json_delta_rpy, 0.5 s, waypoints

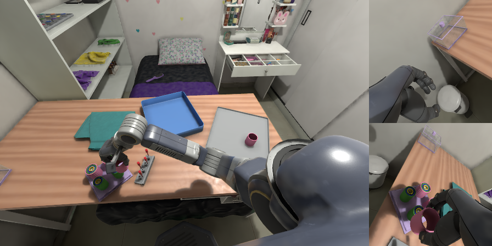R 444 82 146, -1 -1 -100, 60 80 -1, 43, tips 15 17 125, 23 75 126, 6 75 125, -10 42 56, -22 41 51. L 342 495 166, 0 0 -100, -61 -80 0, 29, tips 14 -25 124, 24 -69 125, 6 -69 125, -10 -40 66, -21 -39 60. Base. Head -26 49. Camera 103 -33 665, 59 -29 -75, -44 -90 0

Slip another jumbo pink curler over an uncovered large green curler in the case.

{"right": {"position": {"x": -0.4, "y": 102.8, "z": -12.5}, "rotation": {"roll": 0.3, "pitch": -0.1, "yaw": 10.8}, "grip": 0.30, "thumb": {"thumb_x": 0.9, "thumb_y": 11.9, "thumb_z": -1.3}, "index": {"index_x": -0.7, "index_y": -5.7, "index_z": -0.6}, "middle": {"middle_x": 0.0, "middle_y": -5.4, "middle_z": -1.2}, "ring": {"ring_x": -0.2, "ring_y": 0.2, "ring_z": -0.2}, "little": {"little_x": 0.6, "little_y": -0.4, "little_z": 0.8}}, "left": {"position": {"x": 0.0, "y": 0.1, "z": 0.0}, "thumb": {"thumb_x": 0.0, "thumb_y": -0.1, "thumb_z": 0.0}, "middle": {"middle_x": 0.0, "middle_y": -0.1, "middle_z": 0.0}, "ring": {"ring_x": -0.1, "ring_y": -0.1, "ring_z": -0.3}, "little": {"little_x": 0.3, "little_y": 0.1, "little_z": 0.0}}, "base": {"forward": 0.0, "left": 0.1, "turn_left": 0.0}}
